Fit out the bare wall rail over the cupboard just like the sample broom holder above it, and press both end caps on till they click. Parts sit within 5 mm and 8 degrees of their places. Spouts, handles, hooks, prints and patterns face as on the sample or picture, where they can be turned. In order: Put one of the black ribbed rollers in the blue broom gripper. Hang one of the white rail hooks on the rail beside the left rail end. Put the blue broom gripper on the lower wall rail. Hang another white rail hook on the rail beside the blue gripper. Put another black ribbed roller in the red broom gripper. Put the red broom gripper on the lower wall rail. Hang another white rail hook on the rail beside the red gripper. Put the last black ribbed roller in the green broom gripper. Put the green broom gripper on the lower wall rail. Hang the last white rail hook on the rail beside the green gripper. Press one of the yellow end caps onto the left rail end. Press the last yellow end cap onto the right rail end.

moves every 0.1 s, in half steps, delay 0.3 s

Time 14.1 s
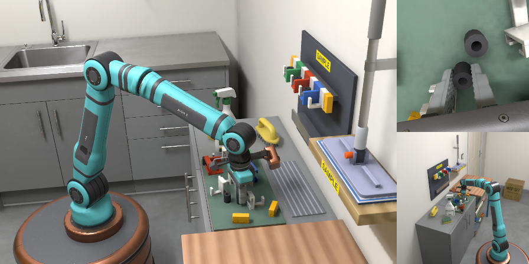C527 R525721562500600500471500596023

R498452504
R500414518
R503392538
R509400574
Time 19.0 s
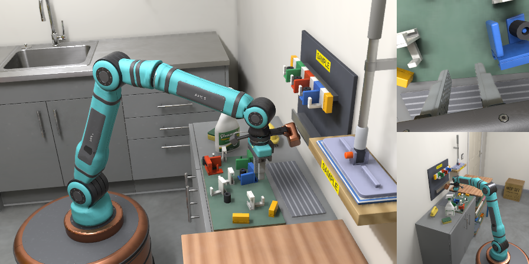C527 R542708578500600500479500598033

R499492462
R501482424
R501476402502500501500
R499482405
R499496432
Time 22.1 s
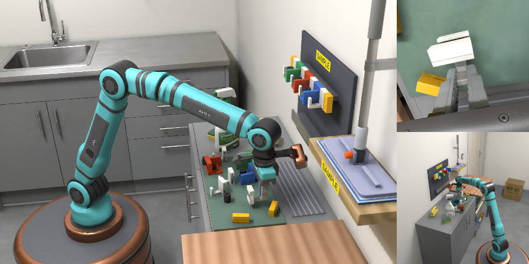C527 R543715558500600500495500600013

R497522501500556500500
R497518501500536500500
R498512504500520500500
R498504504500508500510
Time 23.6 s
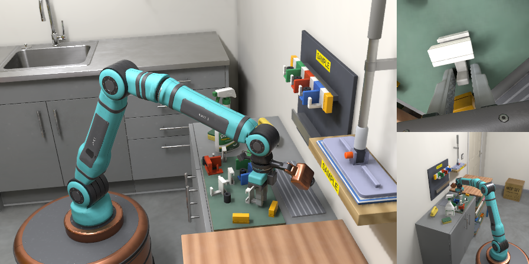C527 R542721558500600500553500585022

R500500500519500530500
R499498502515498523478
R499496502511498514500
hold
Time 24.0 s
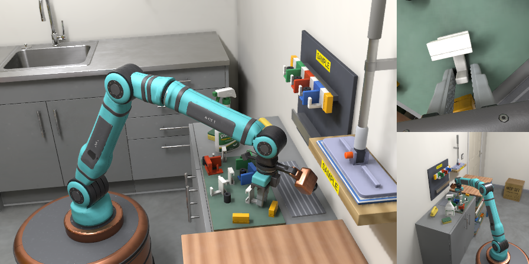C527 R542722558486599508553501585022

hold
R497494501
R497478501
R497456505498502499500
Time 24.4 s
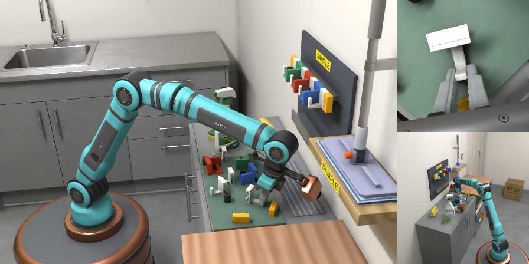C527 R542722558478597514552500585013

R499436529498510499500
R499428558500524500500
R501434590500548500500
R503442609500570500500
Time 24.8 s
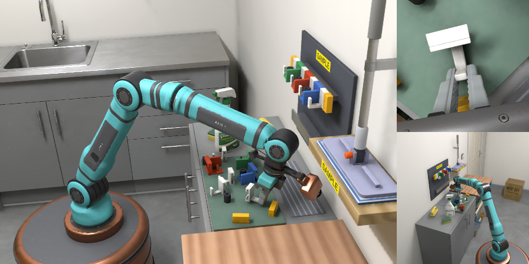C527 R542719558478597514552500585013

R502452618500588500500
R503456616500596500500
R505458613501598498500
R507458609501598498500
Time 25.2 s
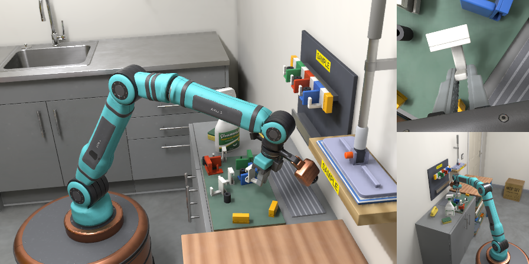C527 R543708571482597518571501570013

R505458608501598498500
R505456608500600500500
R505456608500600500500
R506456606500598500500
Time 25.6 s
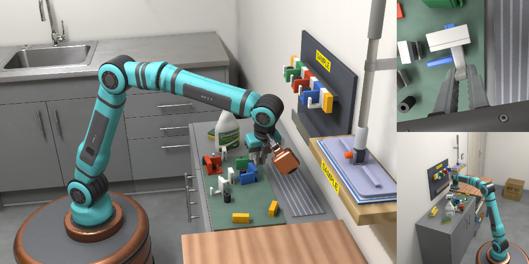C527 R544701591495597525598500519013

R504458606501598498500
R505458604501598498500
R508458603501600498500
R516458600502598501500
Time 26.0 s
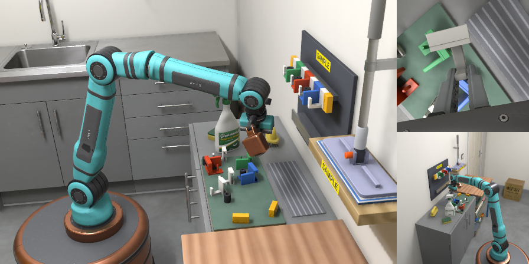C527 R545694609510597523592500460013

R532460595502592501500
R548462585502584501500
R575468561501564498500
R591476533501544498500
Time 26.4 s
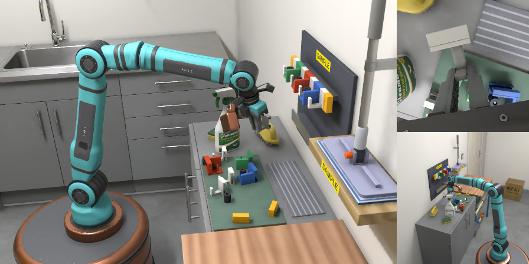C527 R546688627522597513553499415013

R588486509501524498500
R570492500
R537494499
R513494500
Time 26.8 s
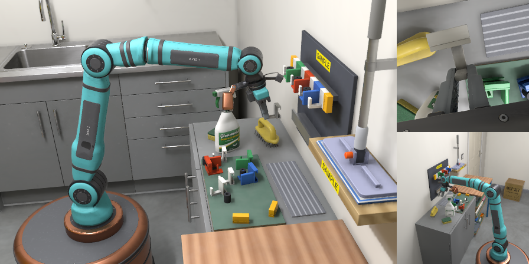C527 R558682639525597503514499401013

R502496501
hold
hold
hold
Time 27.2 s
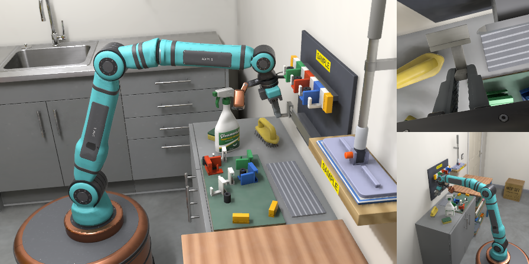C527 R567682639526597502509500400013

hold
R497498496499500502500
R496498491498500504500
R497498487
R497496485
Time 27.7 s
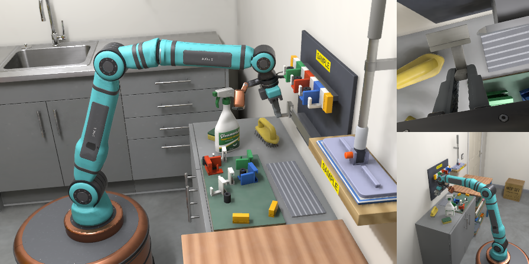C527 R567681639526597502509500400013

R498496481499502502500
R499496475
R502498465
R501496454
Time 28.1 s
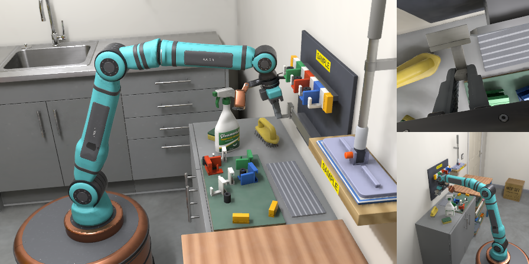C527 R567681636524597501509499400013

R500496455
R502496465
R500496482
hold
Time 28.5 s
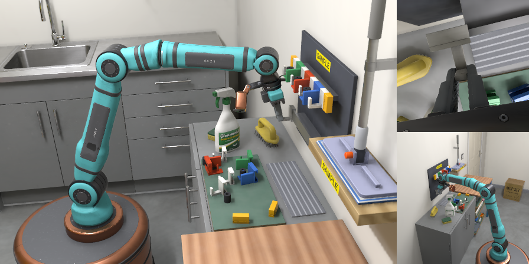C527 R568681630523597501508499400013

hold
hold
R497498501500500500510
R497498501500500500506
hold
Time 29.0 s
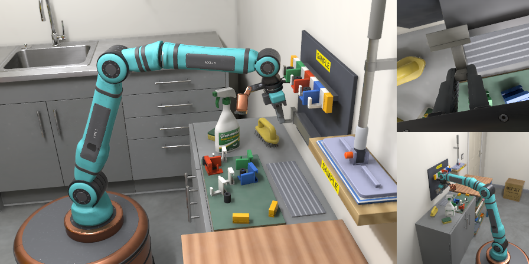C527 R568681626523597501508499400013

hold
R487496503
R469498500
R437502490501498498500
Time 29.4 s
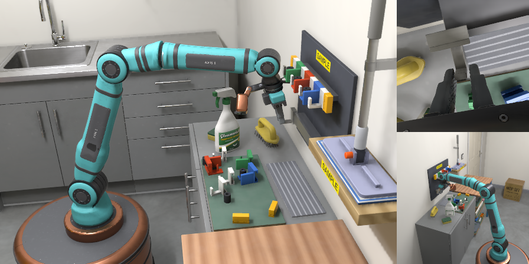C527 R568682626523597501508499400019

R406508477
R390522455499496497500
R390538430499494497500
R401552409500492500505
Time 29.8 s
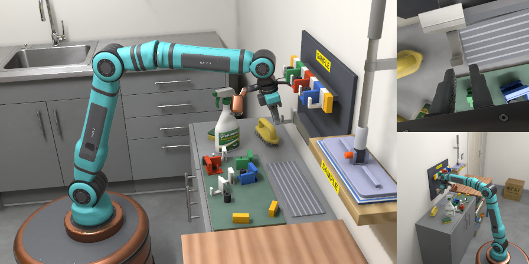C527 R562682625524597502509500400019

R410560395500492500500
R417564390500492500500
R421564387501492498500
R429562396501492498500
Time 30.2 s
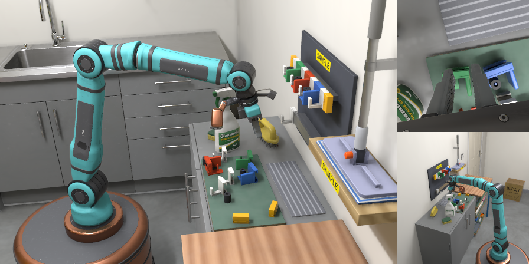C527 R542691610525597503513500401024

R444558417
R463550445
R482540473497498501500
R494526490
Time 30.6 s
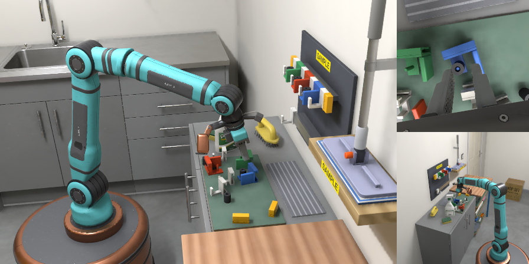C527 R531701593526596505518501402024

R498512499
hold
hold
hold
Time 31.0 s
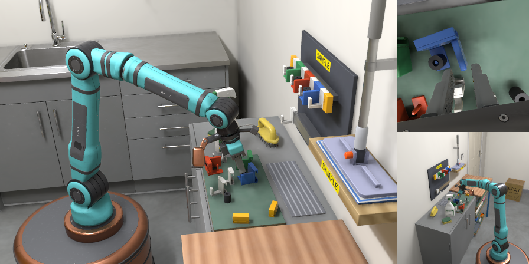C527 R528708588526597505519500402024

R501516503
R503534504501502498500
R504556505
R505562503
R503554504
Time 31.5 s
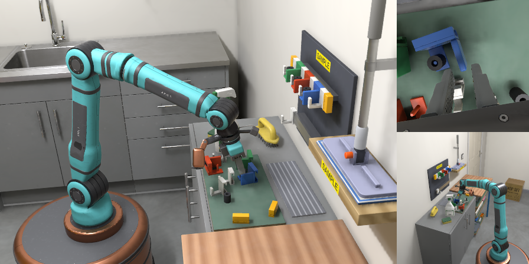C527 R528710588525597505519500402024

R501538503
R499520502
R499510502500500500476
hold
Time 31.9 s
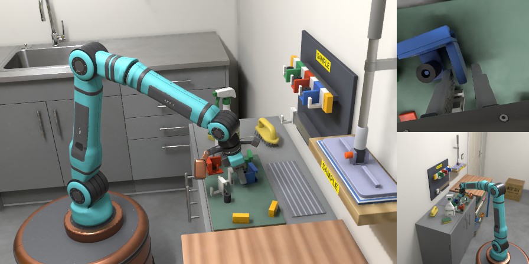C527 R529720588526596505518500402024

hold
hold
R499494502
R499478502
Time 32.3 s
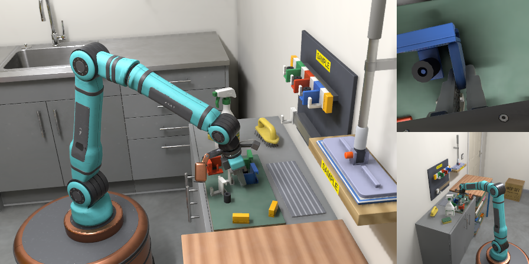C527 R529722588526596505518500402009

R500456504
R508432520
R518418543500502500500
R537412577500504500500
R550414604500506500500
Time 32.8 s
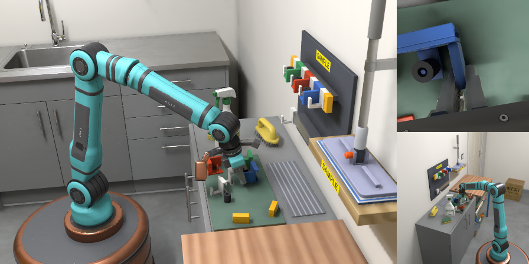C527 R529718589526596505518500402009

R558416620500506500500
R561418623500508500500
R562420624501508498500
R562420624501508498500
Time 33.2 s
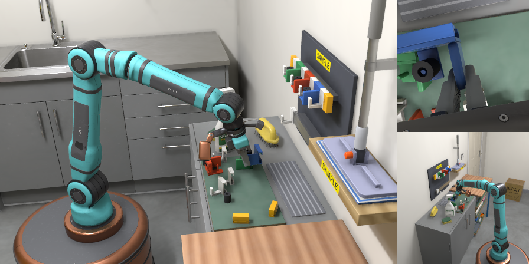C527 R535706599526597504516500401009

R562424620503506499500
R563428609503504499500
R572446575503504499500
R580466541
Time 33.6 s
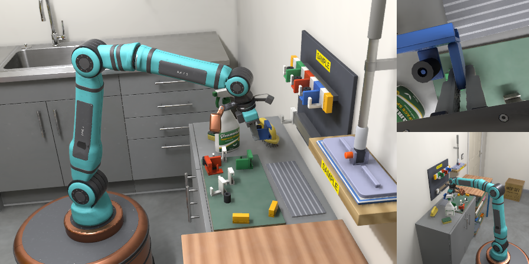C527 R547690623526597502510499401009

R577484512
R560492501
R534494499
R513494500
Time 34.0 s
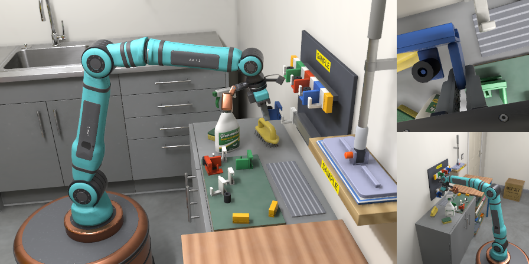C527 R560682635526597502508500400009

R502496501498500499500
hold
hold
R499498497500498500500
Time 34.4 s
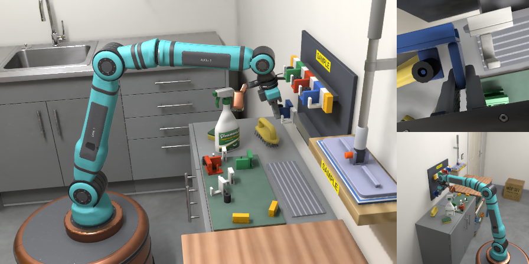C527 R566681635526597503508501400009

R500498491500496500500
R500498487
R499498484
R498496481498500499500
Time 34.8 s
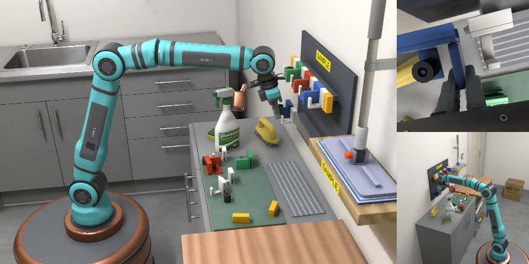C527 R566681635526597502508500400009

R498496477
R501496467
R503496454
R504496444
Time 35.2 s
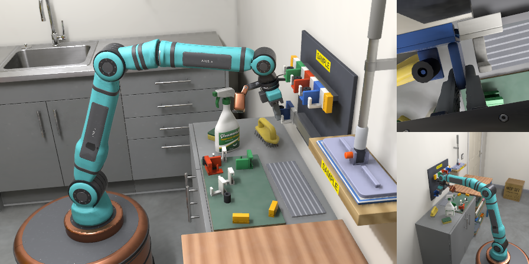C527 R567682632526597502510500400009

R501496440
R501498449
R500498464
R498496481
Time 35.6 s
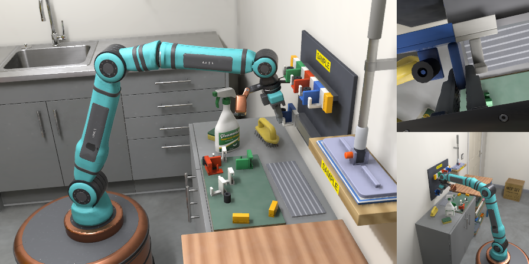C527 R568681625526597502510499400009

hold
R497496501
hold
hold
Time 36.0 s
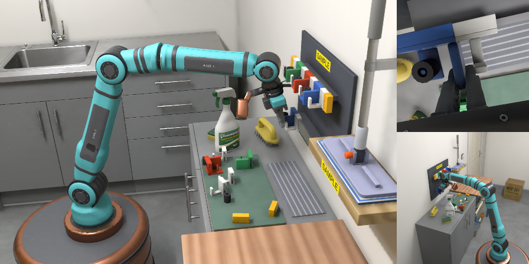C527 R568682617526597502510499400009

hold
R497498501500500500510
R497496501500500500509
hold
R499496502
R495498502
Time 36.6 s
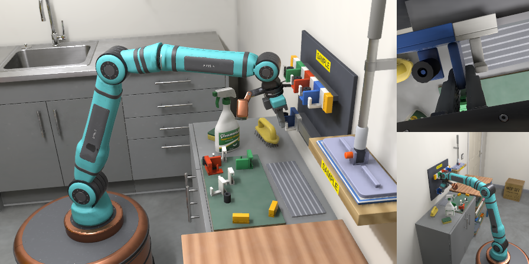C527 R568682617526597502510499400019

R481498502
R460500500
R424506504
R394516509
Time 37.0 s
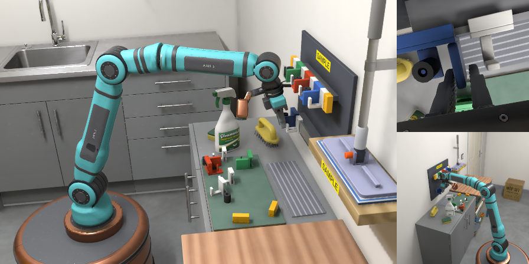C527 R568682617526597502510499400018

R375528521500498500500
R368538529500496500514
R367546535
R366548537500496500500
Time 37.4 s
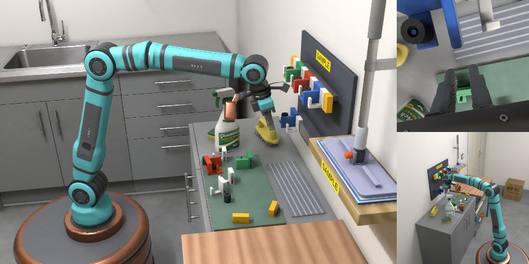C527 R552684618526596502510499400018

R366550537
R366550537501496503500
R366550537501496503500
R371548537
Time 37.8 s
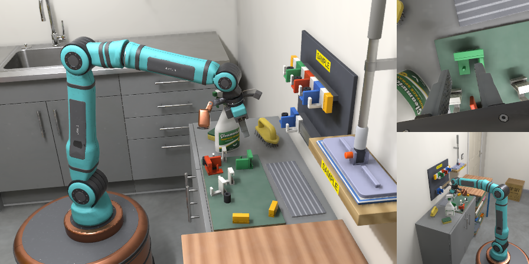C527 R532692624527596503512499401032

R397546530
R426544523500498500500
R462538512
R483530507
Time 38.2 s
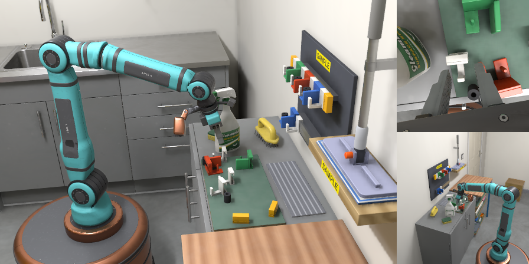C527 R507702630526596504514500401032

R495516502
hold
hold
hold
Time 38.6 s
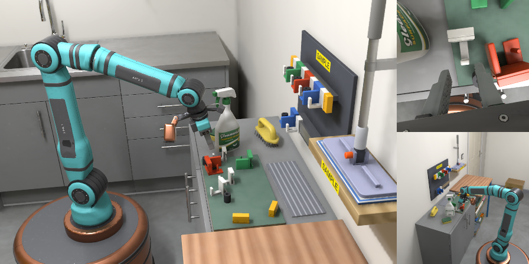C527 R503708632526596504515500401032

hold
R503524499499500502500
R506552496
R510570498
R508566497
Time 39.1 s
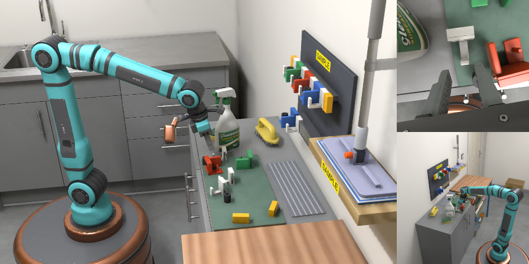C527 R503708632526596504515500401032

R504546500
R500526500500500500468
R499510502
hold
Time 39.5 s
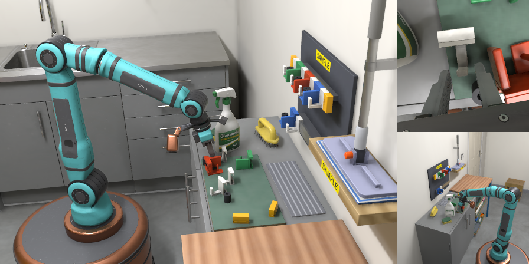C527 R504720631525597504515500401032

hold
R497496501
R497480501
R502460501
R516436504
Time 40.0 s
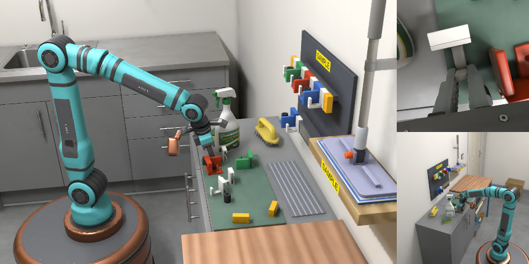C527 R504722631525597503515500401013

R539422507
R572418512500502500500
R602418516
R621420519501504498500
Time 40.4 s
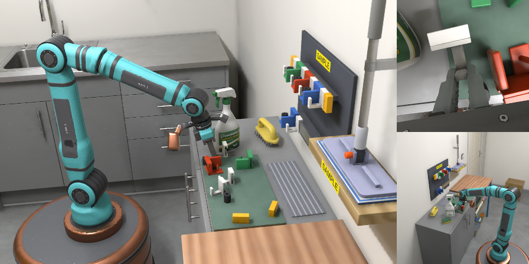C527 R506715632525597503515500401013

R627418520501504498500
R627418520501506498500
R627418520
R627420520501506498500
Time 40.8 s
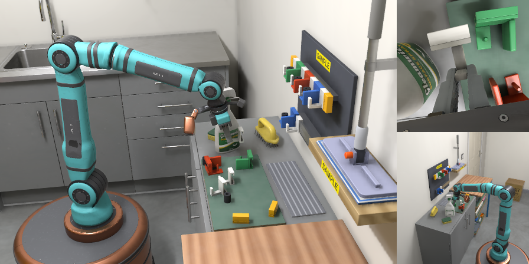C527 R523701634525597503513500401013

R627426520
R622444513
R613464504
R590482499
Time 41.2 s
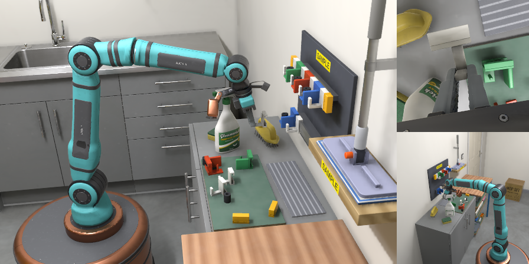C527 R548686638524597502509500400013

R563490496499502497500
R532494499
hold
hold
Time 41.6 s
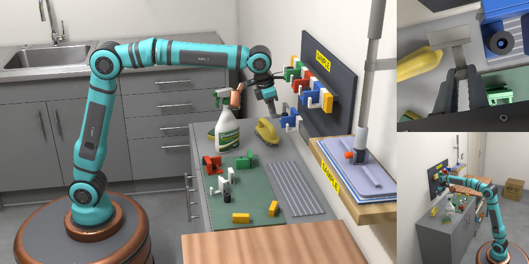C527 R565682638525597503509500400013

hold
R499498497500498500500
R498498495
R499496488
R498496486
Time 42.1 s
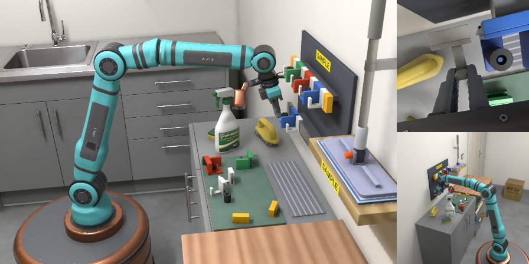C527 R567681638526597502508500400013

R498496481
R500498478
R501498467
R502498456
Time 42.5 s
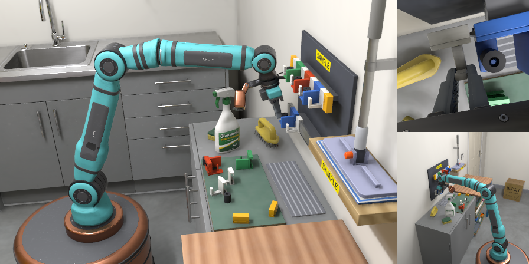C527 R568681636525597502509500400013

R500496455
R500496464500500500500
R498496481
hold
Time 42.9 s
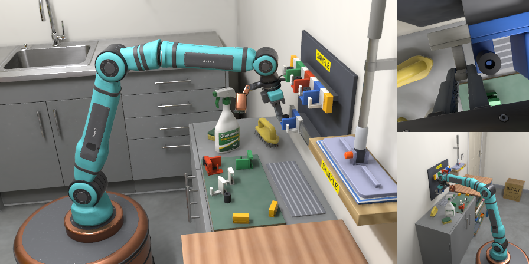C527 R568681630525597502509500400013

hold
hold
R499498502500500500510
R494498504500500500506
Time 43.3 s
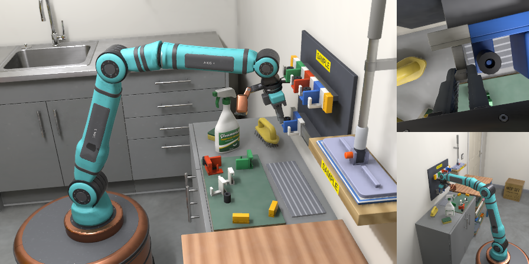C527 R568681626525597502509500400013

R477498502
R452498498500498500500
R417504482499486502500
R393512463498468504500
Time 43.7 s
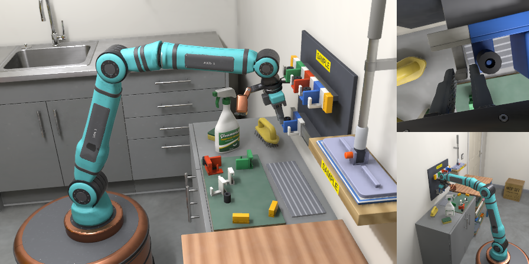C527 R568682626525597502509500400019

R390524444498444508500
R402530428497424510523
R418536418495412511500
R428538412493408510500
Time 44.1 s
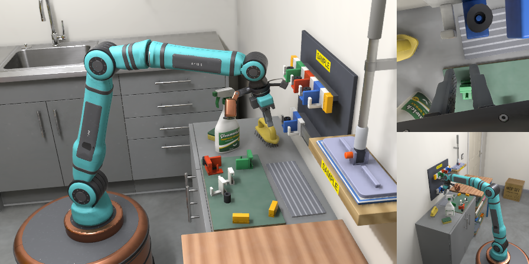C527 R554683622524597505521500402019

R432538409491406509500
R433538407491406509500
R436538405489406508500
R437538403487406507500
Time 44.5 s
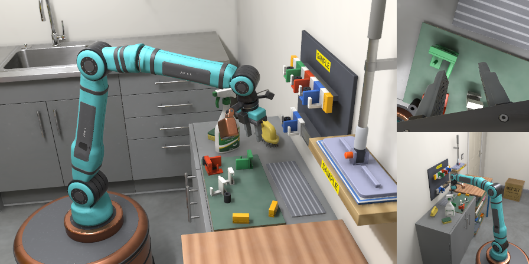C527 R540690608513598512567500425042

R437538403487406504500
R437538403486406502500
R437538400487408500500
R438538401487412498500
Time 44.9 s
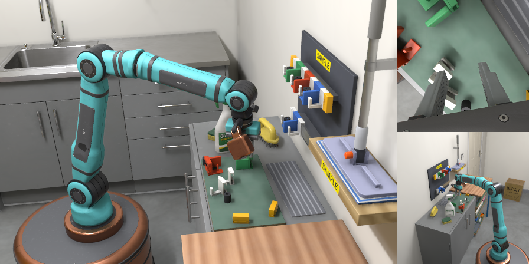C527 R529697591503599510596500473042

R444542411490428497500
R455542425493448496500
R469540451495470497500
R483532476
